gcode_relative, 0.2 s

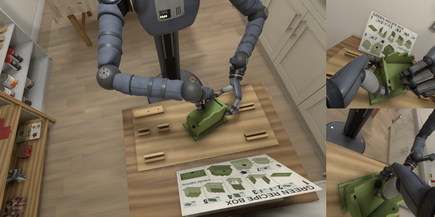R 500 31 949, 31 11 -94, -82 53 -21, 35, tips 15 22 125, 21 72 125, 4 72 125, -13 72 122, -28 74 109. L 511 122 917, 27 -82 -50, -95 -31 -2, 79, tips 15 -1 124, 21 -95 126, 4 -95 125, -12 -90 122, -28 -92 108. Camera 816 -138 1685, -43 -1 -90, 24 96 -12

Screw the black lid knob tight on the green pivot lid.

T1 G91 G1 X0.4 Y0.1 Z0.3 A-7.1 B-1.1 C20.7 S35.1
T2 G91 G1 X0.0 Y0.0 Z0.0 A0.0 B0.0 C0.0 S64.3
